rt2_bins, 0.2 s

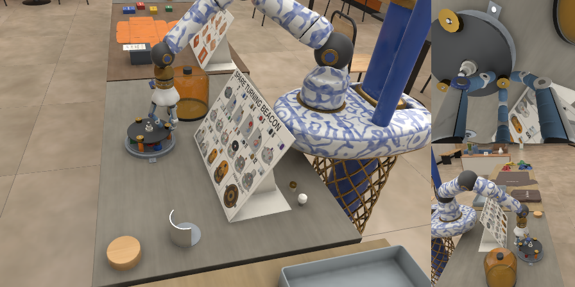R 559 -122 77, -1 1 -100, -100 9 1, 32, tips 0 -24 147, 21 12 147, -20 12 147. Base. Camera 635 848 722, -20 -77 -60, -97 23 4

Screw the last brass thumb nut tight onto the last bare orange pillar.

0 128 128 128 128 128 154 199 128 128 128 128 128 128 128 128 128 128 128 128
